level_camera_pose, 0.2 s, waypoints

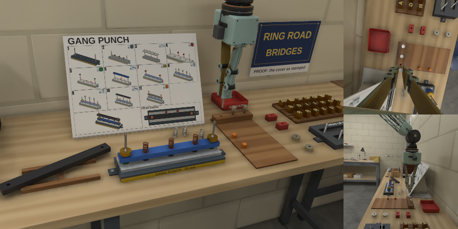R 195 411 938, 0 100 -1, 35 -1 -94, 14. Camera 533, 3 48 88, 100 -6 0
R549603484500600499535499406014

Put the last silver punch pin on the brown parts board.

R549609484500600501536501407000
